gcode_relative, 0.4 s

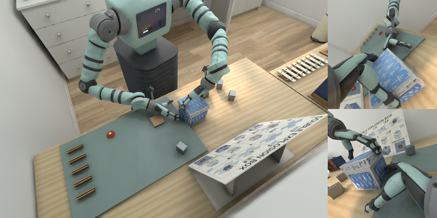R 455 -147 32, 24 90 -37, 97 -26 1, 81, tips 12 -16 100, 19 97 98, 4 95 102. L 523 -97 94, 0 1 -100, 18 98 1, 81, tips 12 22 96, 18 -101 96, 3 -102 97. Base. Camera 850 -495 740, -49 34 -80, 63 77 -7

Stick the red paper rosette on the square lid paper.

T1 G91 G1 X-7.4 Y-44.3 Z30.3 A-0.2 B-0.4 C-0.1 S80.6
T2 G91 G1 X0.7 Y2.2 Z0.9 A0.0 B0.0 C0.0 S80.5
T2 M100 (thumb) -0.2 1.5 -1.0
T2 M100 (index) 0.0 -4.7 -3.6
T2 M100 (middle) 0.0 -1.2 -1.1
